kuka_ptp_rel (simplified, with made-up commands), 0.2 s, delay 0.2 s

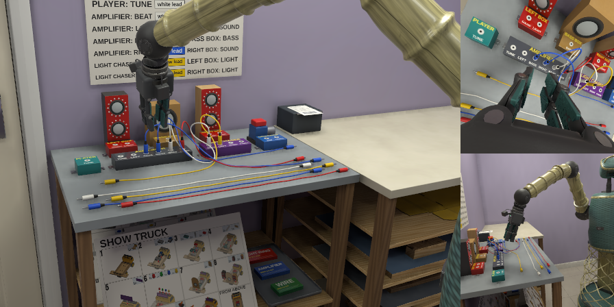R joints 136 -12 -6 71 -6 -50 32, 964 -180 149, 27 -26 -93, -41 -90 14, 25. Torso joints 525. Base. Camera 131 739 503, 51 -79 -34, -83 -55 3

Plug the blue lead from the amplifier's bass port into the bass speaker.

PTP_REL {A1 1.07, A2 2.20, A3 0.63, A4 1.32, A5 -2.10, A6 -4.64, A7 -6.90}
GRIP(33.9)
